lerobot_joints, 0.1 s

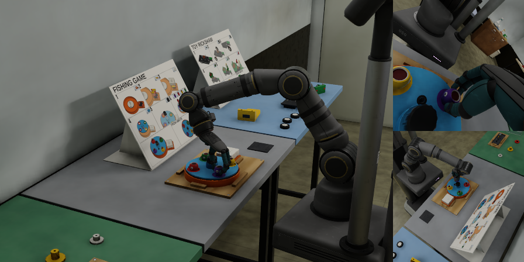R joints -7 28 14 84 14 100 -146, 381 150 59, -1 0 -100, -97 23 1, 23, tips 13 20 105, 21 57 105, 6 56 105. Torso joints 369. Base. Camera -413 1419 761, 53 -77 -36, -82 -57 0
{"j1.pos": -7.1, "j2.pos": 27.7, "j3.pos": 14.3, "j4.pos": 84.3, "j5.pos": 14.0, "j6.pos": 100.4, "j7.pos": -146.3, "grip.pos": 29, "thumb_x.pos": 12.9, "thumb_y.pos": 20.4, "thumb_z.pos": 104.6, "index_x.pos": 20.6, "index_y.pos": 57.0, "index_z.pos": 105.1, "middle_x.pos": 5.8, "middle_y.pos": 55.9, "middle_z.pos": 105.4, "t1.pos": 369.4, "forward.pos": 0.0, "left.pos": 0.0, "turn_left.pos": 0.0}

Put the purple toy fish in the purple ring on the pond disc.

{"j1.pos": -7.1, "j2.pos": 28.4, "j3.pos": 14.3, "j4.pos": 85.0, "j5.pos": 13.7, "j6.pos": 99.1, "j7.pos": -146.7, "grip.pos": 11, "thumb_x.pos": 13.6, "thumb_y.pos": 28.1, "thumb_z.pos": 103.2, "index_x.pos": 20.0, "index_y.pos": 53.2, "index_z.pos": 104.2, "middle_x.pos": 5.6, "middle_y.pos": 51.9, "middle_z.pos": 104.2, "t1.pos": 369.4, "forward.pos": -0.2, "left.pos": -0.1, "turn_left.pos": 0.0}
